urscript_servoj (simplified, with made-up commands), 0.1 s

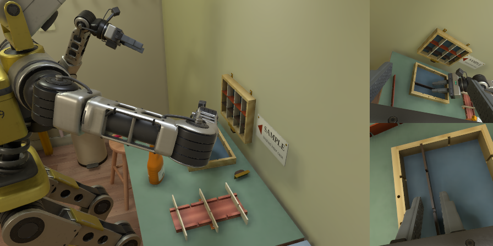R joints 71 51 -97 96 -88 37 -29, 482 -137 41, 23 54 -81, 92 -39 0, 25. L joints 36 38 -10 137 -118 83 42, 432 128 333, 66 -59 -46, -43 -80 41, 110. Torso joints 312. Base. Camera -51 -844 666, 48 70 -52, 81 -58 -3
right: servoj([1.2402, 0.8838, -1.6879, 1.6811, -1.5330, 0.6462, -0.4991])
right: rq_move(196)
left: servoj([0.6282, 0.6639, -0.1774, 2.3976, -2.0676, 1.4499, 0.7358])
left: rq_move(0)
set_torso([0.312])
set_base([0.000, 0.000, 0.0000])

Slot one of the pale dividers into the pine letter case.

right: servoj([1.2908, 0.9486, -1.6751, 1.7708, -1.5358, 0.7076, -0.4563])
set_base([0.000, 0.000, 0.0003])
